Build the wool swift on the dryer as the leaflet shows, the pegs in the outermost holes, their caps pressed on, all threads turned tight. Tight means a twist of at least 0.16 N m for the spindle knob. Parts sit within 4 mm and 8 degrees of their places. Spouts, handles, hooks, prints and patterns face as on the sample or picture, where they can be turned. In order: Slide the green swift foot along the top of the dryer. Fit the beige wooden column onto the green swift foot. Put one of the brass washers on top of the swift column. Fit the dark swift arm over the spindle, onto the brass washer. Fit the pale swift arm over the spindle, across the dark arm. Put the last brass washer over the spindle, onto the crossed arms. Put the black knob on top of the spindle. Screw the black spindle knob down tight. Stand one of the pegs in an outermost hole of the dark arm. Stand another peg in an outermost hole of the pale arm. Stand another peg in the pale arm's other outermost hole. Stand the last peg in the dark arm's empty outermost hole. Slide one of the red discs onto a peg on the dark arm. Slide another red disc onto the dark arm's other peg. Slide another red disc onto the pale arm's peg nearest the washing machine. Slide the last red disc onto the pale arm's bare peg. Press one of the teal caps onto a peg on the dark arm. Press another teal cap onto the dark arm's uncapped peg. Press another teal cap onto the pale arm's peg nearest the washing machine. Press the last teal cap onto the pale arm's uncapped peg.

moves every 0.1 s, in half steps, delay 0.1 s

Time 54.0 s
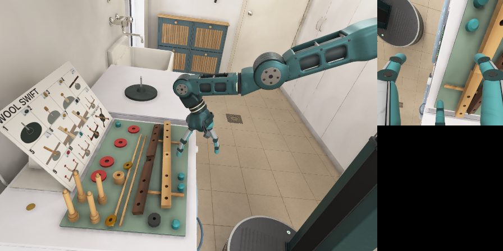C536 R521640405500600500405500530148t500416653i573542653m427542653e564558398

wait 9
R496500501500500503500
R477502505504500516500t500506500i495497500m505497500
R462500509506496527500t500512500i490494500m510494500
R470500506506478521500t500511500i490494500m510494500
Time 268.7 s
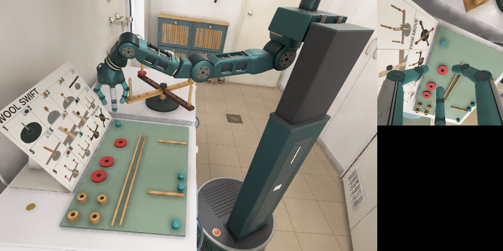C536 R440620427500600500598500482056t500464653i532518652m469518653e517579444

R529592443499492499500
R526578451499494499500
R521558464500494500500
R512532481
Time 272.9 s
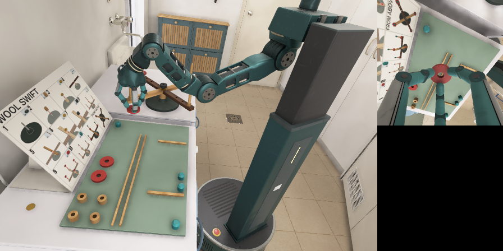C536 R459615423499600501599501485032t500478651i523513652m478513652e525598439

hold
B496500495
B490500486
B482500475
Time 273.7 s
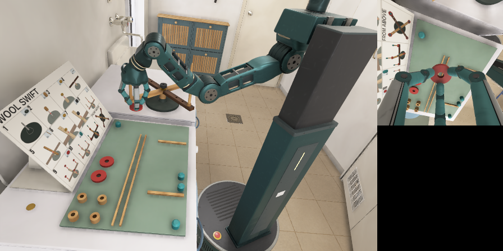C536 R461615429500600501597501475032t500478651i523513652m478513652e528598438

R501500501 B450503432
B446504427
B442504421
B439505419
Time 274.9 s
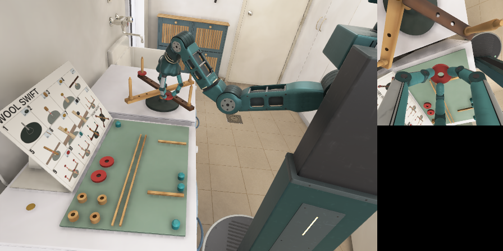C536 R490615457500600501561501421032t500478651i523513652m478513652e549598423

B458503445
B464502452
R500500503 B471502461
R499500501 B479502472
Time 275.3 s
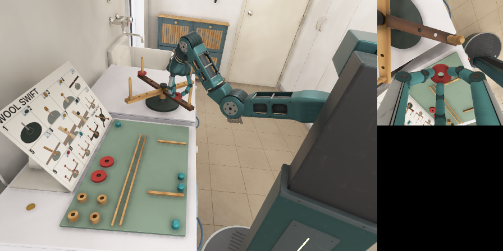C536 R500615460500600501547501412032t500478651i523513652m478513652e552598416

B486501481
R500500500 B493501491
R500500500
hold
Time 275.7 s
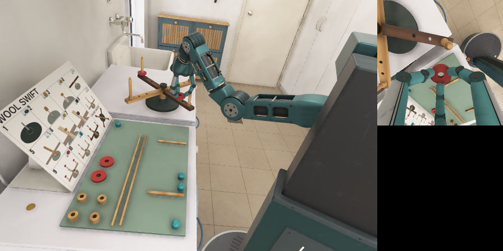C536 R502615460501600501542501409032t500478651i523513652m478513652e552598413

hold
hold
R500500500
hold
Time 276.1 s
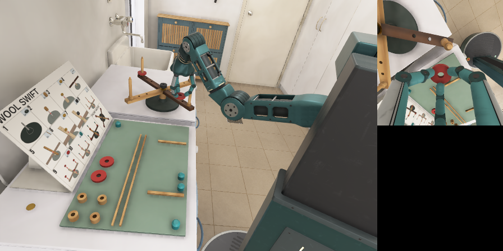C536 R503615460501600501542501409032t500478651i523513652m478513652e552598413

hold
hold
hold
hold
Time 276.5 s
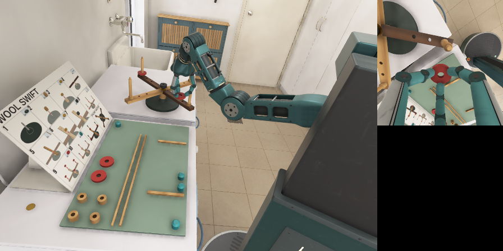C536 R503615460501600501541501409032t500478651i523513652m478513652e553598414

R503476503 B500500500
R507454507500502500500
R518434516500508500500
R532434522499512501500
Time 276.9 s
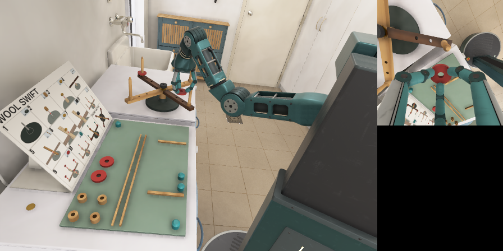C536 R504609461500600501540501409032t500478651i523513652m478513652e552595415

R537448525499512501500
R536472524497512500500
R524490513
hold
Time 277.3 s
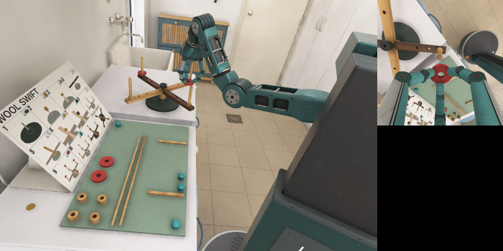C536 R511600466500600500532500405032t500478651i523513652m478513652e553588419

hold
hold
R500500500
hold
R505500509
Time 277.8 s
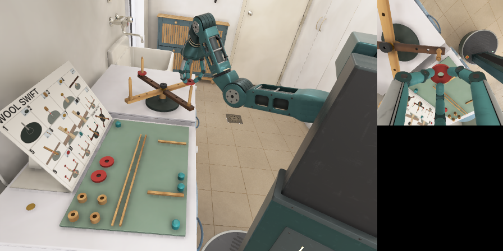C536 R511600466500600500532500405032t500478651i523513652m478513652e553588420

R513500523501500501500
R520504530
R518510525
R511514514
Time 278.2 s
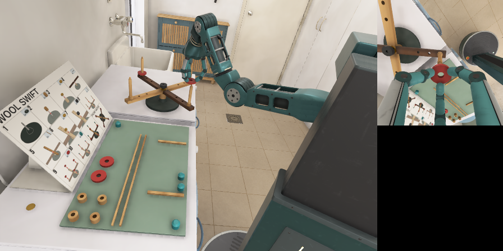C536 R513600470500600500532500405032t500478651i523513652m478513652e555588422

R503516506
R501520501
R500524500
R500530500
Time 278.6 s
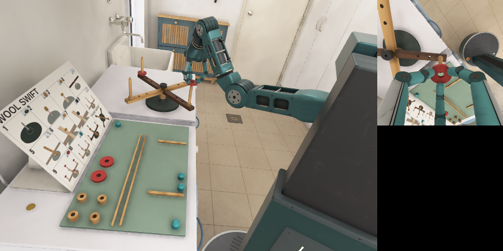C536 R515603472500600500532500405032t500478651i523513652m478513652e557591423

R500534500
R500528500
hold
R500502500
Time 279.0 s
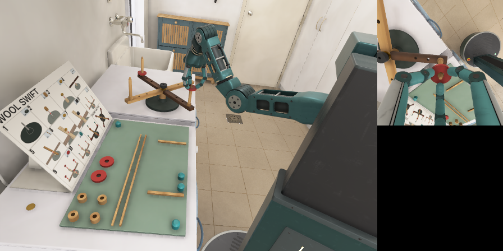C536 R515610472500600500532500405032t500478651i523513652m478513652e558595422

hold
hold
R500526500
R500554500
R501576499
